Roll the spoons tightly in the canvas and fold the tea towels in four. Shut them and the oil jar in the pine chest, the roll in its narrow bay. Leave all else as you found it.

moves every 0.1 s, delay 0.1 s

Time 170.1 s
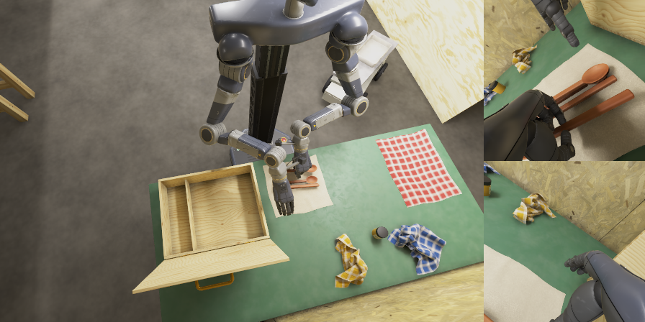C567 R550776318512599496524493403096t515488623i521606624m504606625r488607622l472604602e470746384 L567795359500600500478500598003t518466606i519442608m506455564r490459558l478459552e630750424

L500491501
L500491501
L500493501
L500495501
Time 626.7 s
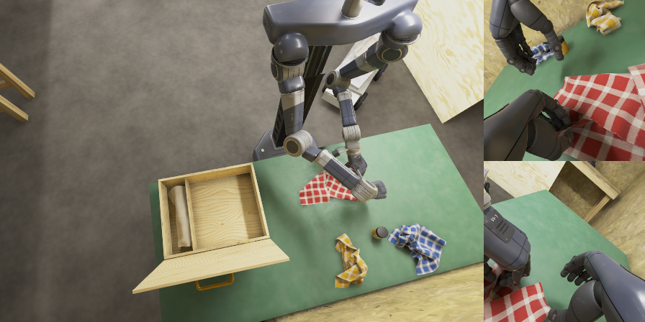C567 R640779329503600506596495528053t515512625i521581625m504581625r487581622l472583609e558736366 L631799354496600491443505582002t516456620i521442623m504436623r487438622l473436609e617754460

Lt502482491i500511496m500506499r500502500
Lt502482491i500512496m500505499l500502500
L499503502t502482491i500514495m500506499r500502500
Lt502481491m500506499r500503500l500503500
Lt502481490i499515495m500507499
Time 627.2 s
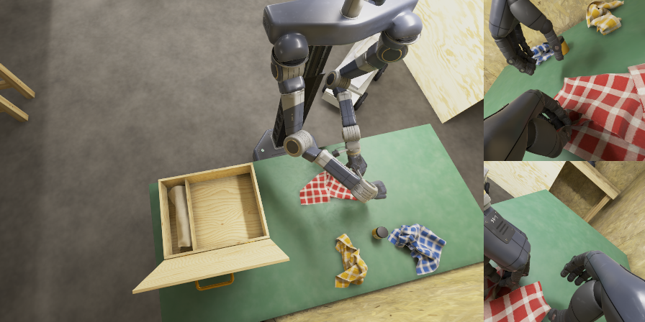C567 R640779329503600506596495528053t515512625i521581625m504581625r487581622l472583609e558736366 L631799354496600491444506582000t517454620i521441624m504439623r487439622l472438609e618754460

Lt502480490r500503500l500502500
Li499516494m501507498l500502500
Lt502479489i499516494m501508498r500502500
Lt502478489
Li499517493l500501500
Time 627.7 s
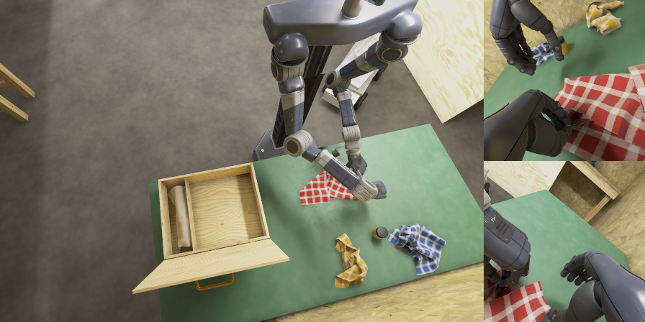C567 R640779329503600506596495528053t515512625i521581625m504581625r487581622l472583609e558736366 L631798354496599490444506582000t517455621i521441625m504440624r487444622l472442609e618754460

Li499517493r500501500l500501500
L500500501500500500500t502478488m500508498
Li498518493l500501500e511504498
L500500501500500501500t502477488m500509497r500501500e520508497
Ll500501500e522508497
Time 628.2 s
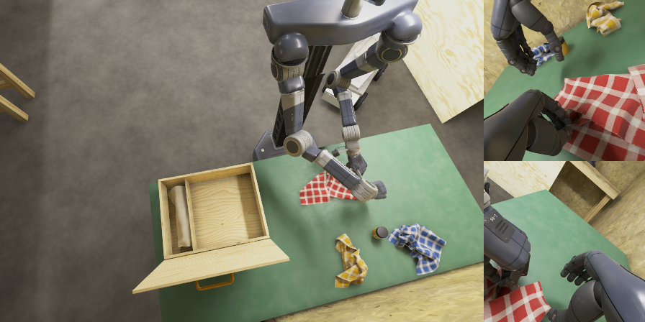C567 R640779329503600506596495528053t515512625i521581625m504581625r487581622l472583609e558736366 L631798354497599490444506582000t517455621i521441625m504441624r487445622l472443609e622755460

L500499503i499519492r500502500l500501500
L500497505t503476487m501509497
L500491508
L501486510l500501500
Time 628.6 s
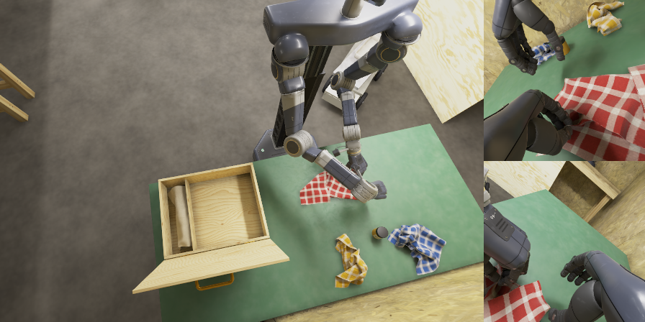C567 R640779329503600506596495528053t515512625i521581625m504581625r487581622l472583609e558736366 L631797355496599491443505582000t517455621i522442625m504440625r487446622l472444609e623756461

L502484512500501500500m500510496
L503486514500503500500
L504489517501505500500
L504491518501505500500t502475487
